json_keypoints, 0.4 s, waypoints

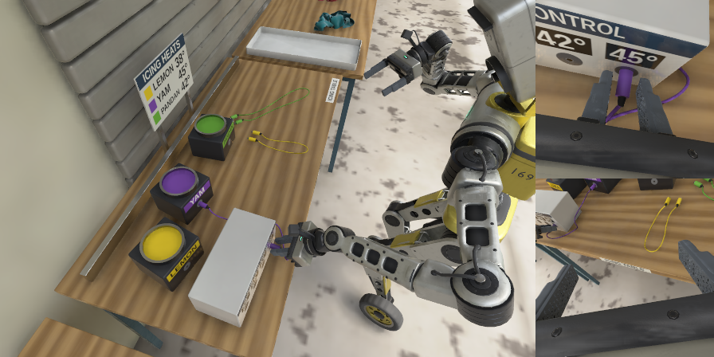R 388 -23 1102, 49 73 -48, 79 -60 -11, 110. L 354 537 867, 70 24 -67, 32 -95 0, 27. Base. Camera 124 870 1662, 40 -50 -77, -78 -62 0
{"right": {"points": [329.1, -110.4, 1160.1, 336.3, 16.1, 1109.3, 439.0, -62.3, 1094.9]}, "left": {"points": [270.2, 508.5, 948.1, 361.8, 514.2, 867.3, 346.8, 559.2, 867.3]}, "base": [0.0, 0.0, 0.000]}

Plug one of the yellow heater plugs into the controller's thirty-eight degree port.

{"right": {"points": [329.1, -110.4, 1160.1, 336.2, 16.1, 1109.2, 438.9, -62.3, 1094.8]}, "left": {"points": [266.6, 490.3, 977.1, 358.4, 495.0, 896.4, 343.7, 540.2, 896.3]}}
